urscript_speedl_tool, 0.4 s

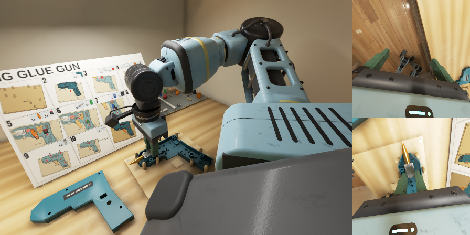R -72 323 315, 0 100 1, -62 0 78, 21. L -356 201 -229, 0 100 0, -8 0 100, 110. Base. Head -70 34. Camera 368, 0 55 83, 100 0 0

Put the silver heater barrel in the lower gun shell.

speedl(in_tool([-0.004, 0.000, 0.007, 0.00, 0.00, 0.00]), a=5) # right
rq_move(233) # right
speedl(in_tool([0.000, 0.000, 0.000, 0.00, 0.00, 0.00]), a=5) # left
rq_move(0) # left
set_base([0.000, 0.000, 0.000])
set_head([0.00, 0.00])
